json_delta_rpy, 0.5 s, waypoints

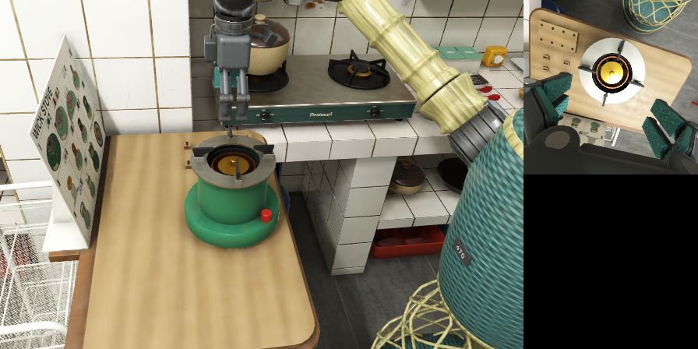R 655 -220 313, 2 0 -100, 1 100 0, 112. Camera 756 587 800, -16 -76 -63, -98 16 6

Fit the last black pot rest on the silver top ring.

{"arm": {"position": {"x": -10.5, "y": 0.0, "z": 11.7}, "rotation": {"roll": -0.2, "pitch": 0.3, "yaw": 0.0}}}
